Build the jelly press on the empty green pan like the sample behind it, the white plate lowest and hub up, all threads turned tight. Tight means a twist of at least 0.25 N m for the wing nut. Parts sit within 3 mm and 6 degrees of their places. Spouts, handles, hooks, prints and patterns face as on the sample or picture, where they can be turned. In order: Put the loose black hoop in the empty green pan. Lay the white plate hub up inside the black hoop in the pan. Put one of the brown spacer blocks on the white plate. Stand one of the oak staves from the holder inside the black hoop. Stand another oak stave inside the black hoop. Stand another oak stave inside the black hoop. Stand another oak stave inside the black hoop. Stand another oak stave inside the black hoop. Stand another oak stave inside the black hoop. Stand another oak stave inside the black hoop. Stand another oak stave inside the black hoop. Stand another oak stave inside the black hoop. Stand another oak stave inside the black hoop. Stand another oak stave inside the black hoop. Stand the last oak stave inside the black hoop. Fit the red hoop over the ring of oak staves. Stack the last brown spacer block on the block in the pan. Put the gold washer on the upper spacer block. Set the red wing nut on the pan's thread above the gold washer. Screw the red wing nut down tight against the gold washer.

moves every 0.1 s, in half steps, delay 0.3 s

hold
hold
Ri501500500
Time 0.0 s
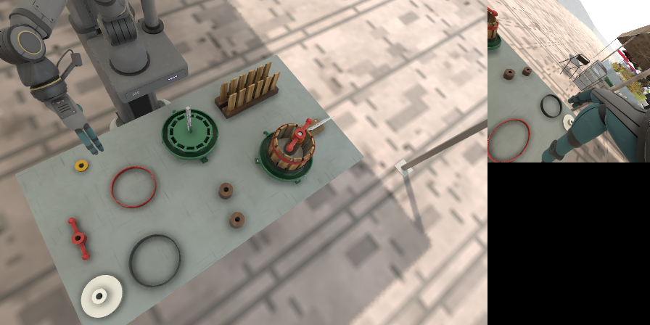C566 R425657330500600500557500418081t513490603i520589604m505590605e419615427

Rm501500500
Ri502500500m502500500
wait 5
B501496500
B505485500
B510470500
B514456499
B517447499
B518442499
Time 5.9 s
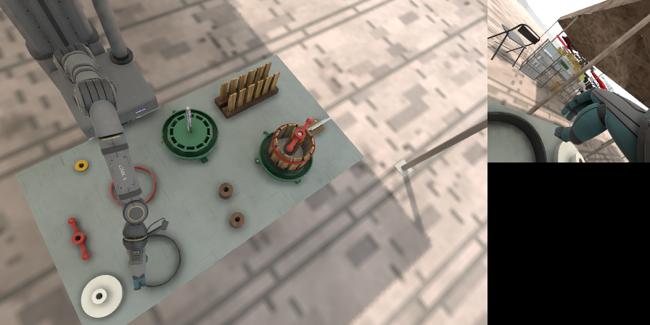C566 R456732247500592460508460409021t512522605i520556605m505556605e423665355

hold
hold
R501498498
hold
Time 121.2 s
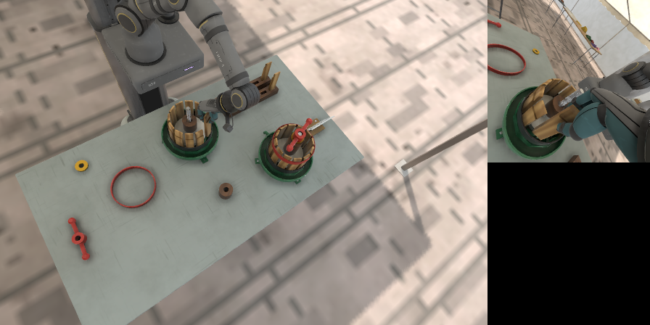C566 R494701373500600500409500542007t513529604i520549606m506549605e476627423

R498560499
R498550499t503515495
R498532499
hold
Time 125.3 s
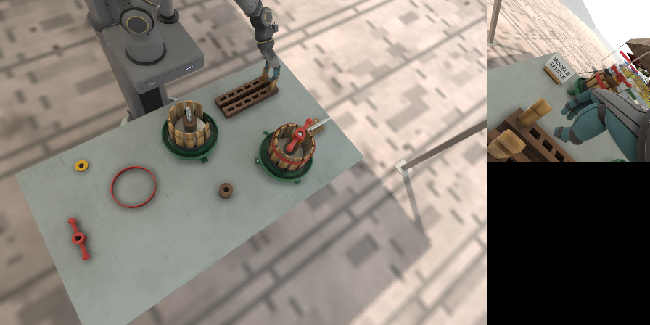C566 R555719442499600500557500418023t513522605i520557606m505557605e479623456

R518522509t499506500i500493500m500495500
Rt499505500i500494500m500495500
Rt500505500m500495500
Rt500500499i500499499m500495500
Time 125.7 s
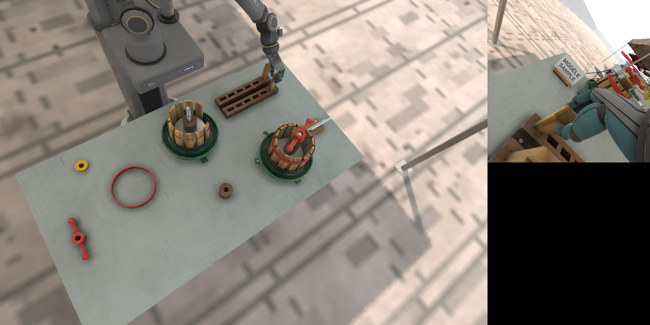C566 R561727446500600500557500418013t513527605i520551606m505553605e484630458

Rt501507498i499495498m500498499
Rt501514495i498493497m500497497
R500492500t502519494i498491497m500495497
R500478500
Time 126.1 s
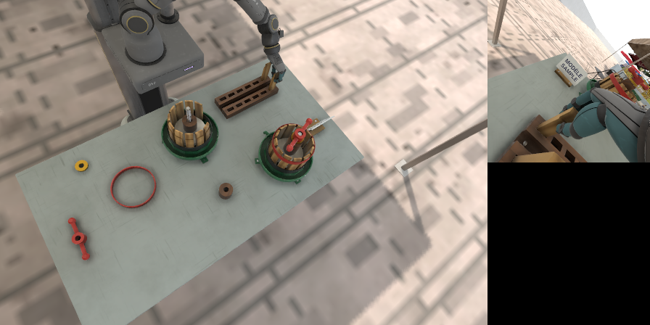C566 R562728447500600500557500418009t512527605i521548606m505549606e485630458

R499454497t502516494
R496432495500504500500i498490497m499493497
R479420480500522500500
R452418454500548500500
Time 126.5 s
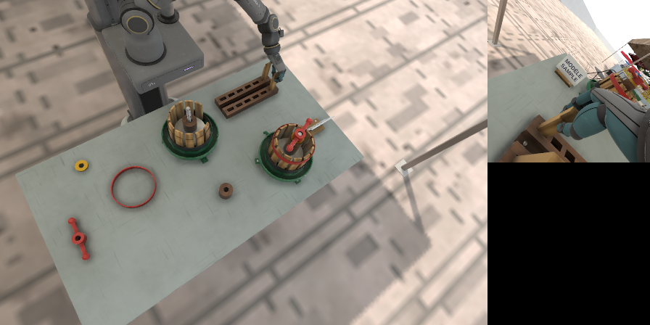C566 R562726447500600500557500418007t512530605i521549606m506550605e484629458

R424426426500574500500
R404438407500590500500
R394452397501596503500
R387462393501600503500
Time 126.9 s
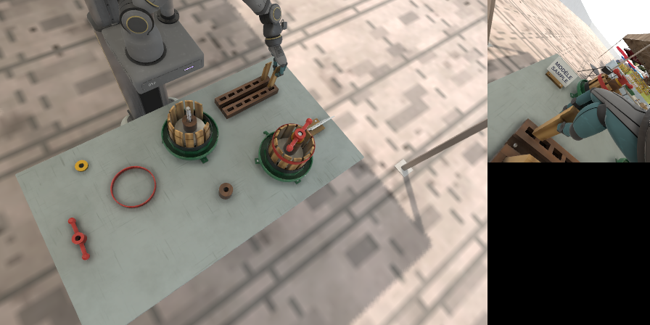C566 R556712441501600500538500408007t512529604i521548606m505550605e478622456

R384468389501600503500
R384470389499600502500
R383472387499600502500
R383472387499600502500
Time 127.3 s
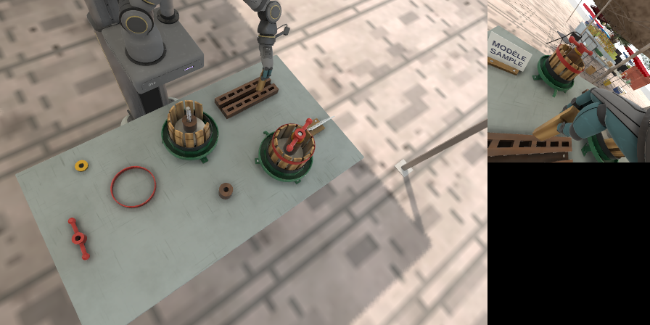C566 R538705424500600501484501401007t512529604i521548606m505550605e472617452

R383474387499600502500
R385476388499600502500
R387482389500598500500
R391488393500594500500
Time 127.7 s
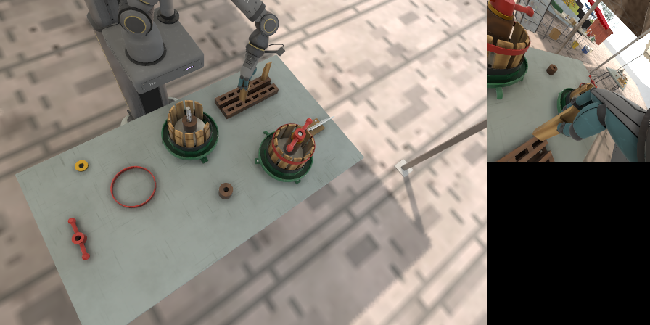C566 R522701408500600501438501421007t512529604i521548606m505550605e469614446

R404498407500582500500
R425508427499564502500
R453516453499544502500
R475518475
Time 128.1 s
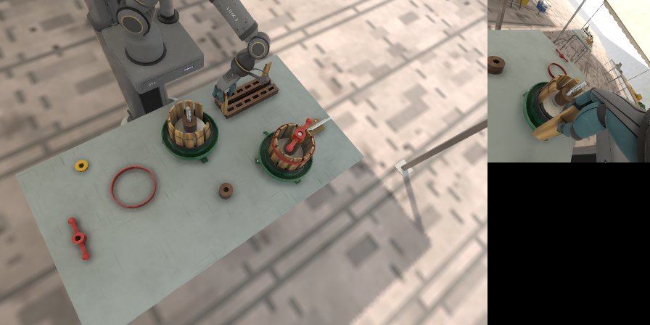C566 R503698390501600500406501467007t512529604i521548606m505550605e469615438

R489514490
hold
hold
hold
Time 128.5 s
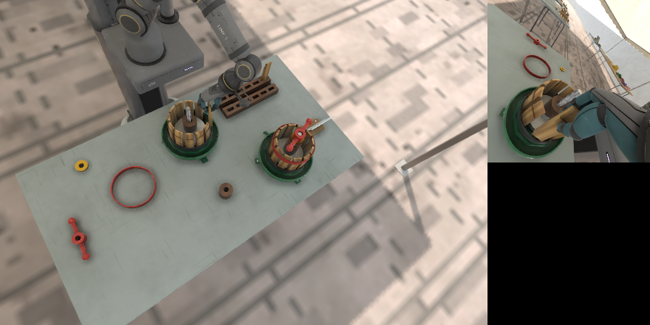C566 R495700382500600500400500491007t512529604i521548606m505550605e471617434

R502502496498506504500
R504506493496510507500
R503522490495512506500
R502538492495510506500
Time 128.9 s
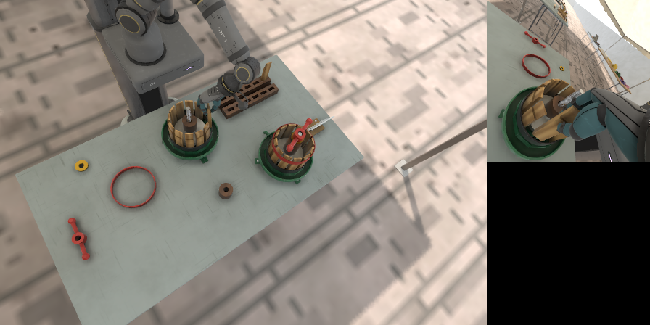C566 R495701382499600499400499493007t512529604i521548606m505550605e471617434

R498552495
R499556497
R499550497
R498540499
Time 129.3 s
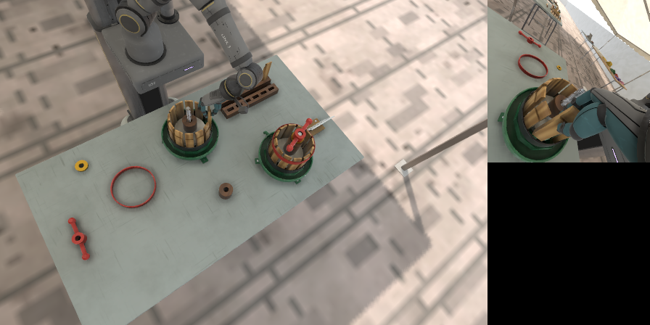C566 R495706380495600497400495498007t512529604i521548606m505550605e475621432

R498524499
hold
hold
Rt503515495i498490496
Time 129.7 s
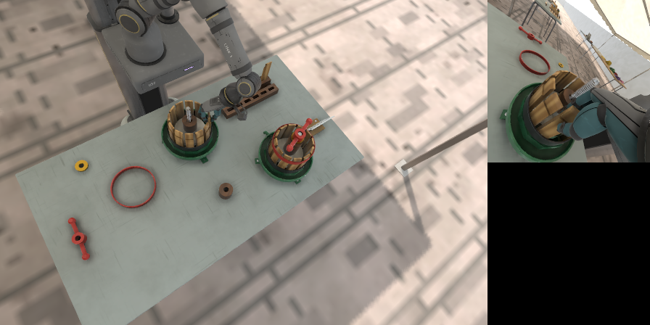C566 R495714380495600497400495498007t512529604i521548606m505550605e478624431

hold
hold
R500510500t502508497i498495498m500497498
R500522500t500501500i500501500m500501500
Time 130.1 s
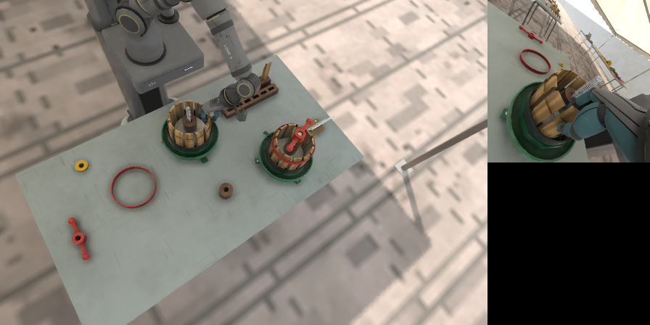C566 R495714380495600497400495498007t512529605i521548606m505550605e478625431

R500522500t500499500i500501500
R499514497t500499500i500502500m500502500
Rt500498500i500502500m500502500
R498496499t500498500i500503500m500503500
